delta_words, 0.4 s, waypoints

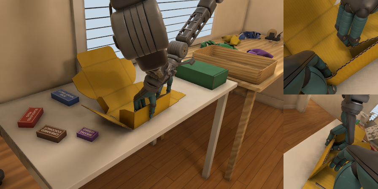R 112 488 938, -3 100 -3, -64 -4 -76, 72, tips 15 3 125, 21 90 125, 4 91 125, -13 91 122. L 51 509 807, 23 95 -19, 72 -30 -63, 0, tips 16 -42 122, 21 -54 123, 4 -55 122, -12 -54 121. Base. Camera 1271, 2 46 89, 100 -4 0

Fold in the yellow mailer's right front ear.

R right 4 up 55 away 44 tipnear 2 tipleft 2 open 1t500500500i501501500m500500500r500500500 L down 8 near 6 tipnear 1t503474486i499513495m500504499r500503499 B500500500
